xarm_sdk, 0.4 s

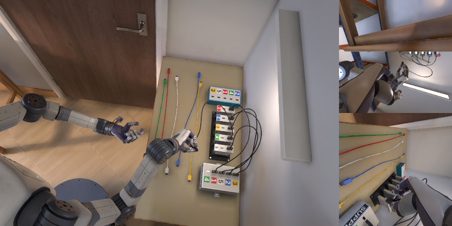R 541 -448 958, 21 -73 -65, 88 43 -20, 3, tips 15 34 124, 24 51 125, 5 52 126, -10 43 56, -22 42 51. L 515 -191 896, 43 -48 76, 34 87 36, 10, tips 15 -29 124, 15 -64 126, 6 -44 74, -10 -41 67, -21 -39 59. Base. Camera 207 -480 2000, 37 17 -91, 50 -86 4
right.set_servo_cartesian([540.9, -447.6, 958.4, -162.7, 46.9, 128.9])
right.set_gripper_position(27)
right.move_thumb(15.0, 33.7, 124.1)
right.move_index(24.5, 51.4, 125.1)
right.move_middle(5.1, 52.0, 126.2)
right.move_ring(-10.4, 42.6, 56.0)
right.move_little(-21.7, 41.6, 50.9)
left.set_servo_cartesian([514.7, -190.9, 896.4, 24.9, 32.6, -7.3])
left.set_gripper_position(88)
left.move_thumb(14.9, -29.2, 124.4)
left.move_index(15.4, -64.5, 125.6)
left.move_middle(6.3, -43.7, 74.2)
left.move_ring(-10.0, -40.6, 66.7)
left.move_little(-21.4, -39.2, 59.5)
base.move(0.0, 0.0, 0.0)

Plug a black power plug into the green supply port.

right.set_servo_cartesian([533.0, -479.0, 974.0, -160.4, 35.6, 121.6])
right.set_gripper_position(0)
right.move_thumb(18.1, 61.3, 112.9)
right.move_index(20.3, 38.2, 119.0)
right.move_middle(4.8, 37.2, 117.6)
right.move_ring(-10.6, 42.9, 55.8)
right.move_little(-21.0, 40.8, 51.5)
left.set_servo_cartesian([509.1, -184.9, 887.5, 25.0, 32.6, -7.3])
left.move_thumb(14.7, -29.1, 124.4)
left.move_index(15.3, -64.4, 125.1)
left.move_middle(6.2, -43.7, 74.3)
left.move_ring(-10.0, -40.7, 66.6)
left.move_little(-20.8, -39.2, 58.7)
